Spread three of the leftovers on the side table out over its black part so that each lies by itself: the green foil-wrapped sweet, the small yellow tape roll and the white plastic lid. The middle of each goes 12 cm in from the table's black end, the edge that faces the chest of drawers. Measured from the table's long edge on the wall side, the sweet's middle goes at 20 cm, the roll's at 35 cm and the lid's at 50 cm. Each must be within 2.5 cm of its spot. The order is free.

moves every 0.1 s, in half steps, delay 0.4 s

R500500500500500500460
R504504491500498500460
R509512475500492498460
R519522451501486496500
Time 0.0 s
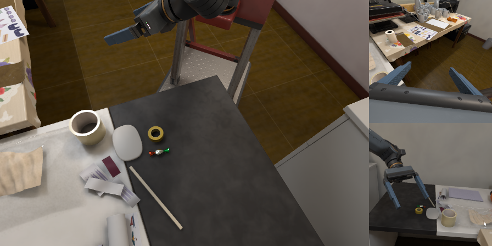C561 R460603385427558535545503589128e538513450

R528530428499478494460
R535538413500474492460
R538542408500472492460
R539544404500472492460
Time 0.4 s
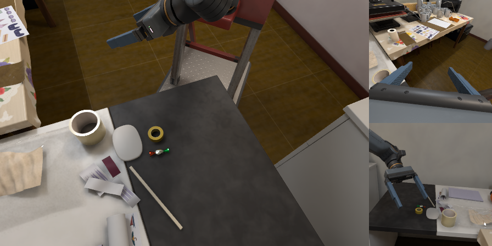C561 R462605381426559532541502591109e538513449

R539542404500472492460
R539542404500472492460
R538542406500472492479
R539544404500470492500
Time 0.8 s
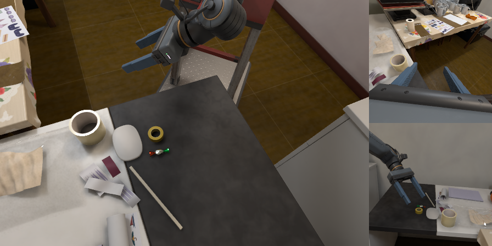C561 R468612365424562521526500596088e538515441

R541544404500470492500
R541546404498470491500
R538548406498470491500
R533554411500472492500
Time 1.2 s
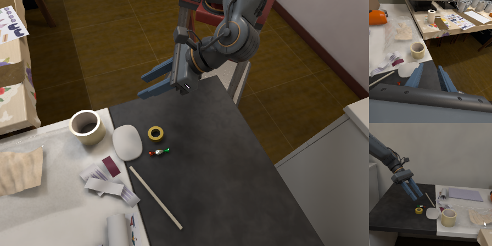C561 R477622343426567504504499600040e540520431

R529560420500474492500
R519558441500476492500
R507548469499482494500
R498532489499490496500
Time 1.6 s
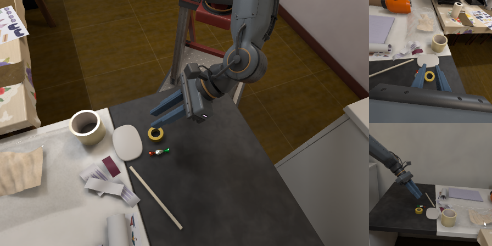C561 R486633323431571489483499599029e541525422

R498516498
hold
hold
hold
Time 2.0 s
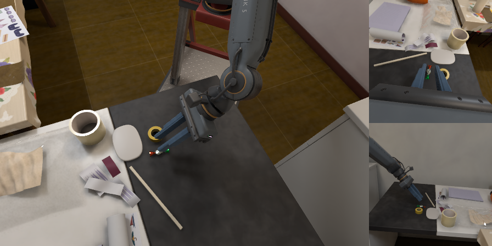C561 R489644312436574480469499595029e541530414

hold
R496514499
R495530497500500500497
R491546496
R491550496
R491544496500500500497
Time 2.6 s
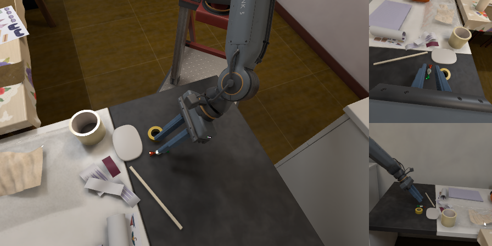C561 R489645312437575479468500595029e540531414

R494528499
R496512499500500500497
R500504500
hold
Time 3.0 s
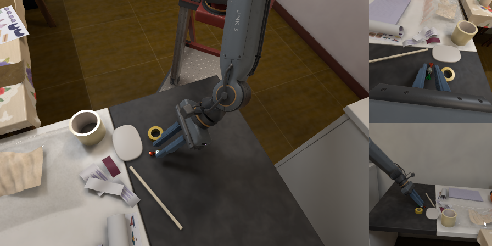C561 R487655311437575479468500595023e539534409

R502500500500498500497
R500500500
R500500500500500500497
hold
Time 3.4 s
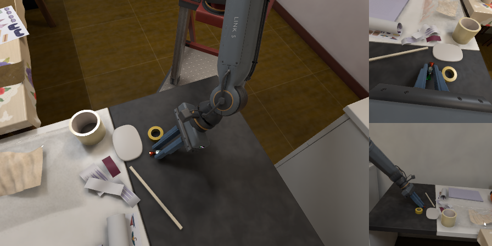C561 R486657311437575479469500595020e539536407

R500500500500500500497
hold
R500498500500500500497
R500486500
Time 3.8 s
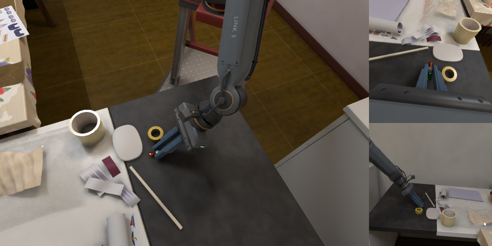C561 R486657311437575479468500595015e539536407

R502472500
R509454498498500500497
R516446493
R521454490
R521472488
R514488493
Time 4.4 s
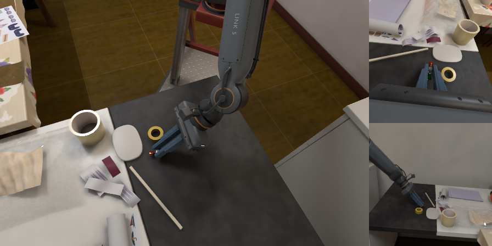C561 R486654311437575479468500595015e539535409

hold
hold
hold
R514494493500496500500
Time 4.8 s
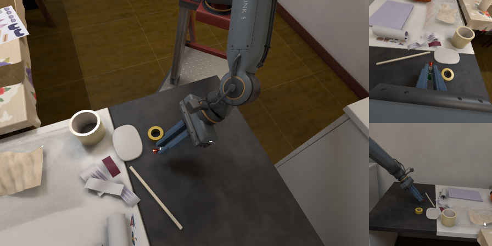C561 R490645309437575478468501595015e541532412

R532490482500490500500
R560488470500482500500
R578492459500476500500
R592494452500472500500
R594498451500470500500
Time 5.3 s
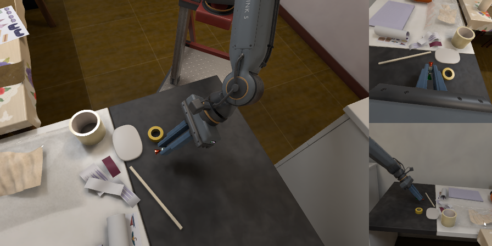C561 R492645308437575478467500594015e541532412

R597500449500470500500
R596502451500470500500
R599502449500470500500
R596500451500470500500
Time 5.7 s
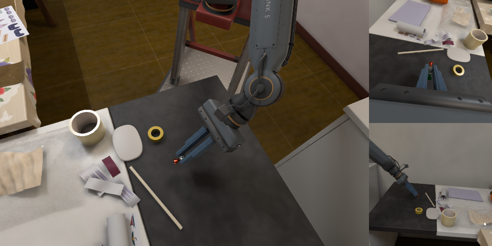C561 R507643300441574468453500588015e547532412

R597504449500470500500
R596510451498470498500
R596522453498470498500
R584534459500472500500
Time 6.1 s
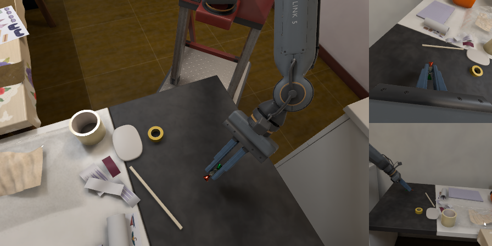C561 R528643290449574457435499576015e553534410

R560552470500476500500
R530554484498482500500
R511544494498490498500
R502528498500496498519
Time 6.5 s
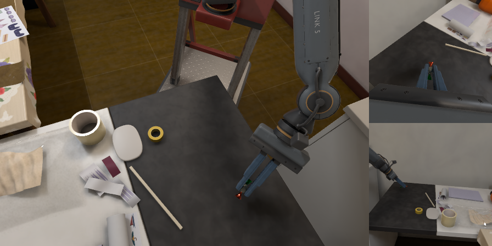C561 R545644281458574448422500562015e559537407

hold
hold
R500500502
hold
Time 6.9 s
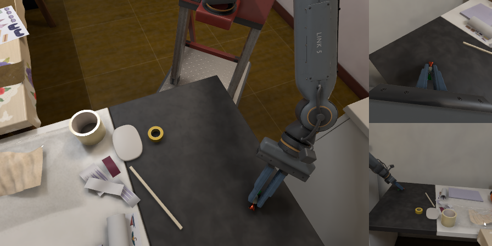C561 R557656275467574442413500549015e562543402

hold
hold
hold
R500480500
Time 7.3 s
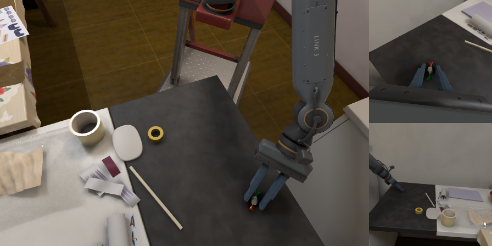C561 R556657275468575442413500549034e561543402

R496458501498498502540
R478436508493488503540
R454430515491478504540
R428436523491474504540
R411460532493474505540
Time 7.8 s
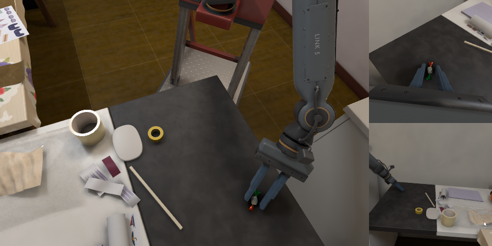C561 R556655275468575442413500548034e561543402

R404480537497474503534
R402490538500474502500
R399496540500476502500
R399498542502478502500
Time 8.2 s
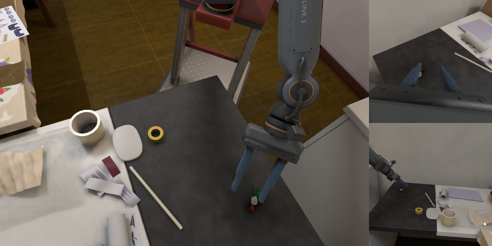C561 R545642279475570433406500535072e554532412

R399500540502478500500
R399500540504478501500
R399502542506478501500
R399502544506478501500
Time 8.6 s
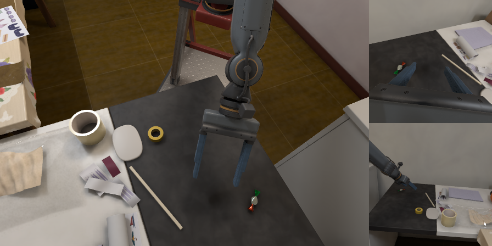C561 R524640287487569429401498516095e542526421

R399500542506480499500
R399500542508480500500
R399502544512478502500
R399508544514478503500
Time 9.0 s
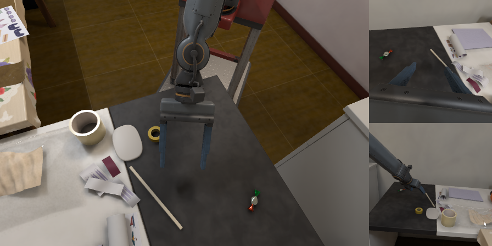C561 R503639296499571430400498500095e530524426

R403512543514478503500
R410518540514478503500
R439526528514482501500
R470530516512486501500
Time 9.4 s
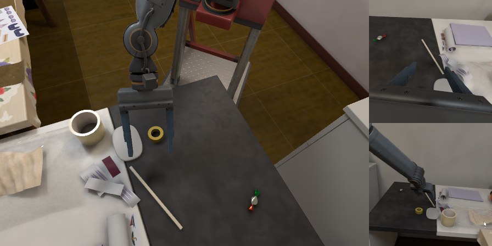C561 R482640306509576435401498483095e519525428

R492520507
R498506502502498500500
R500500498
hold
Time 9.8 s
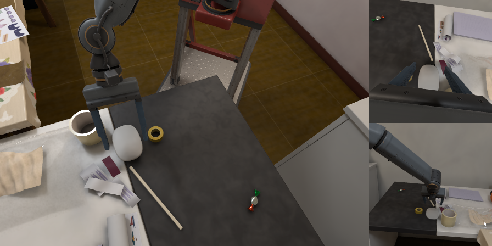C561 R466643312517581444405499470095e508530426

hold
hold
R502514500
R504532501500500500496
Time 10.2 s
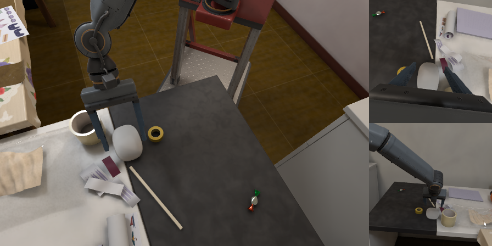C561 R465646313519583447406500467095e506532424

R504546501
R502548500
R500540500
R500528500500500500496
hold
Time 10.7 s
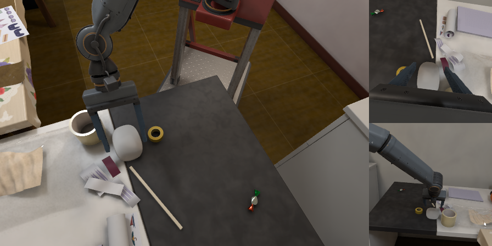C561 R466649313519583447406500467095e505533423

R500504500
hold
R500500500500500500496
hold
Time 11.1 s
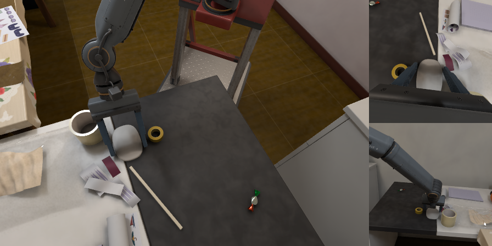C561 R466657313519583447406500467087e503536420

R500500500500500500496
hold
R500494500
R500484500
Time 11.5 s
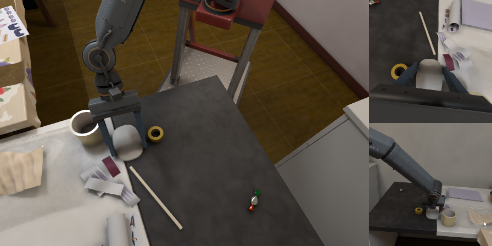C561 R466658313519582447406500467084e503536420

R502468500
R507454504
R513454505
R517466508
R513480505
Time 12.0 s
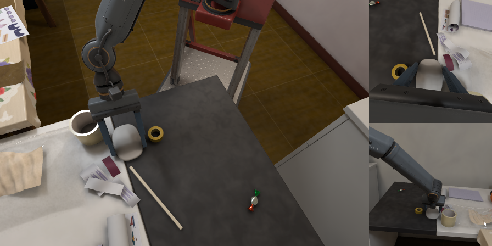C561 R466656313519583447406500467083e503536421

hold
hold
hold
R515492507
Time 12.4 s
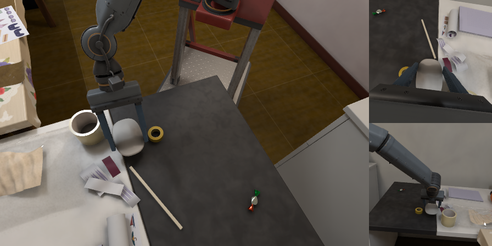C561 R468648314519583447406500467083e507531424

R536486516500502500500
R562482525
R581486532
R594490536500502500500
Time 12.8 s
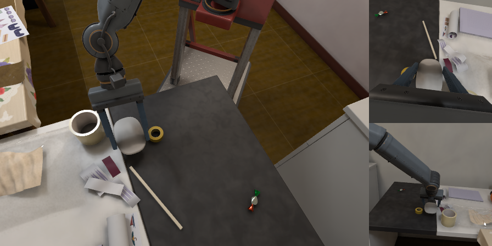C561 R469647315519583447406500467083e507531425

R598496541
R600500542502502500500
R600502540
R602502540500502498500
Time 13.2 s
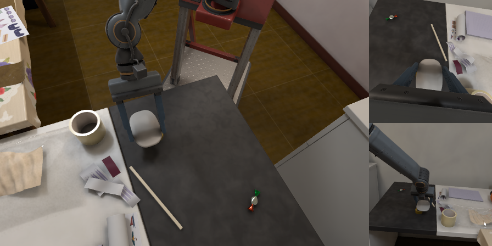C561 R483644320518582446405500468083e515525431

R598504541500502498500
R598510541
R596520539
R579538531500502498500
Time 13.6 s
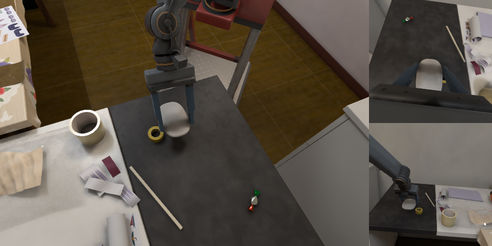C561 R504644329516583446405499470083e526518440

R559554523
R532552513
R511540506500500500500
R502526502
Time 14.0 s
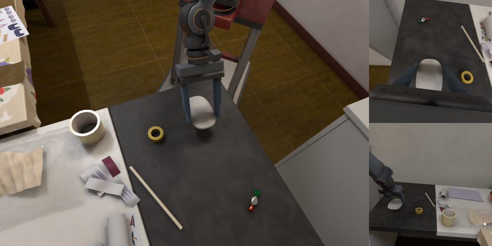C561 R525647337516583446404499471083e535514447

R500516500500500500519
R500506500
hold
hold
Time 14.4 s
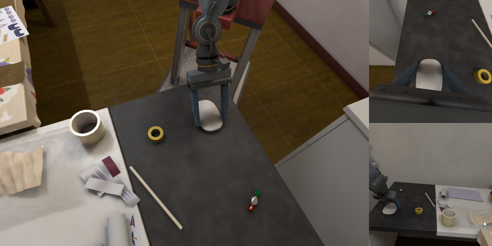C561 R530656339516583446404500472083e536515443

hold
hold
hold
hold
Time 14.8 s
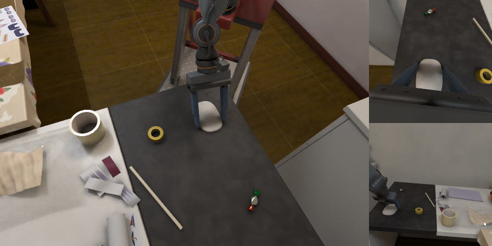C561 R530657339516582446404500472084e536516442

R502492500
R500476500500500502460
R491450496498502502460
R475432493498506500460
R448436487496508499500
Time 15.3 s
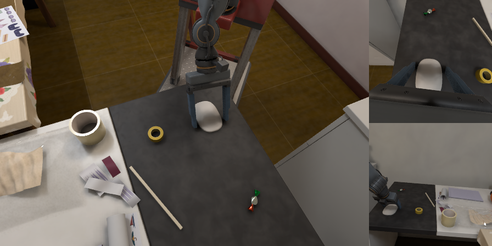C561 R530657339516582446404500472102e536516442

R422450481494508499475
R407470478494510499500
R399482474494510499500
R397494474494510499500
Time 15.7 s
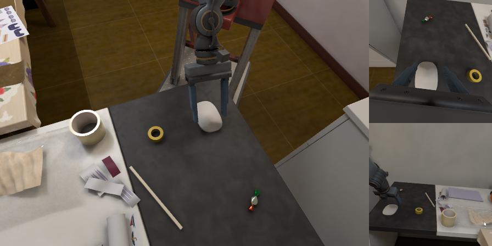C561 R527647338515582445403500474075e537513449

R399500474494510501500
R403506473496510501500
R411514475496510501500
R439522481496508501500
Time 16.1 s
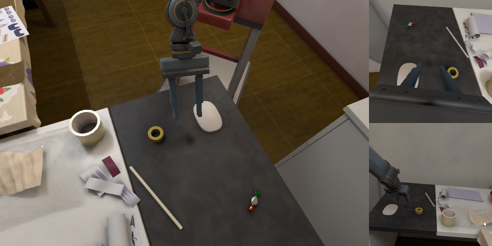C561 R510641334512580441402500480060e533514449

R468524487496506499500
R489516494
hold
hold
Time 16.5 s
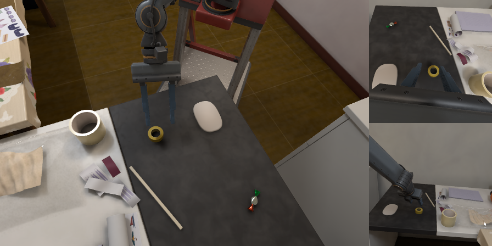C561 R487643328508577437401500488060e524517442

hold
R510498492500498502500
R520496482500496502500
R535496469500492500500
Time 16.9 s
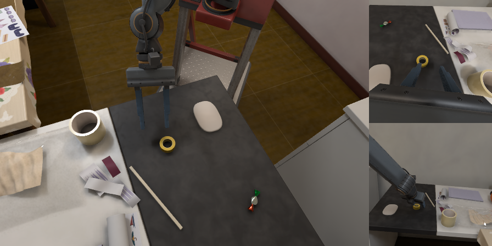C561 R485646327507576436401500489060e521519439

R542496464498492500500
R538500467498492500500
R525504479500494500500
R511504488
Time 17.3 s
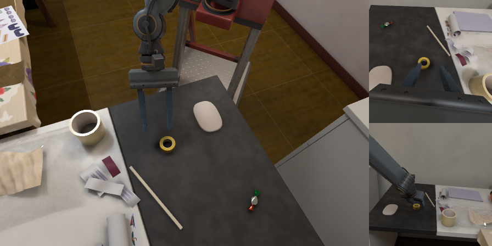C561 R487645325507576436401499488060e522519438

hold
hold
hold
R501514496
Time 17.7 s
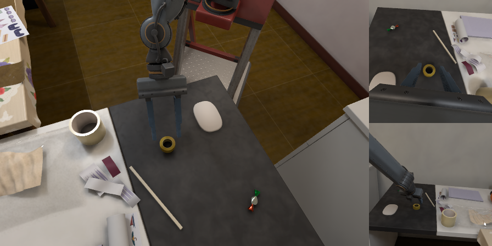C561 R495646319511576436402499482060e523520435

R502528492500500500494
R502542490
R502544490
R502538492
R501524494
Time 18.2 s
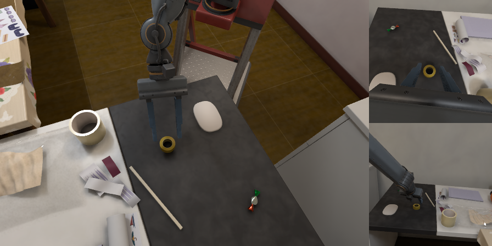C561 R495646318511576436402499482060e523521434

R500510498
hold
hold
R500500500500500500494
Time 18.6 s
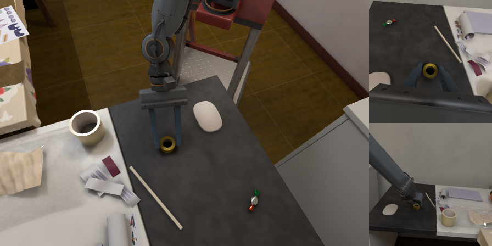C561 R495655316511576436402499482054e520525428

hold
R500500500500500500494
hold
R500498500
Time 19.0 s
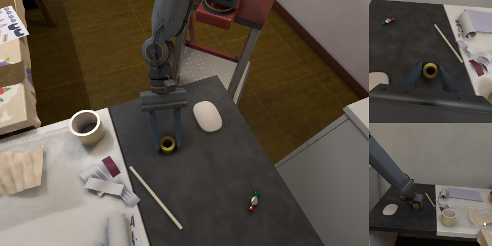C561 R495656316511576436402499482054e520525427

R500486500
R502472500498500500494
R508454500
R517448497
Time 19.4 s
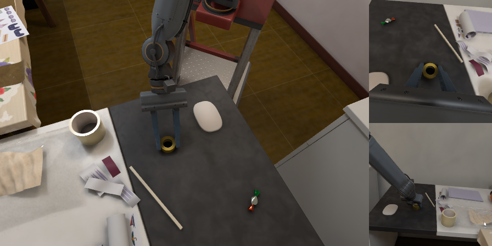C561 R495656316511576436402499482047e520525427

R523454497
R523472497
R517488497
hold
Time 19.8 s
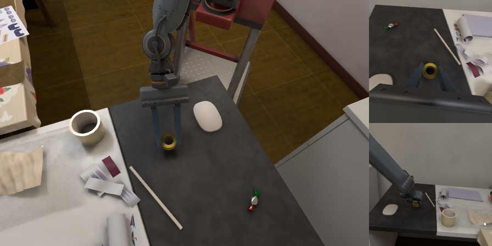C561 R497649316511576435402499482047e522523430

hold
hold
R517494497500498498500
R538488496
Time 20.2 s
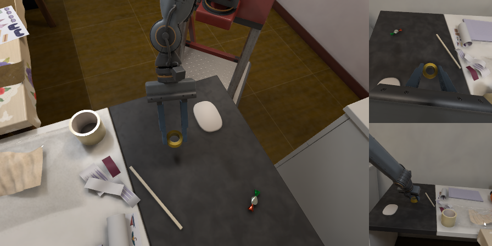C561 R500644315511576436402499482047e525520434

R565486491500496500500
R588492488500494500500
R603498487500494500500
R605500486500494500500
R605508486500494500500
